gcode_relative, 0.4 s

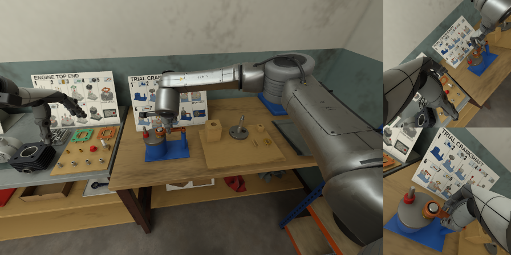R 685 -18 146, 1 0 -100, 99 -11 1, 15, tips 16 34 134, 26 65 136, 7 65 135, -11 47 60. L 549 271 324, 0 0 -100, -94 34 0, 104, tips 9 10 133, 25 -112 135, 6 -113 135, -11 -113 131. Base. Camera 139 -14 631, 73 -14 -66, -19 -98 0

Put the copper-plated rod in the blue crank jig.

T1 G91 G1 X0.0 Y-0.7 Z-9.8 A0.0 B0.0 C0.0 S0.2
T1 M100 (thumb) 0.0 -0.9 0.7
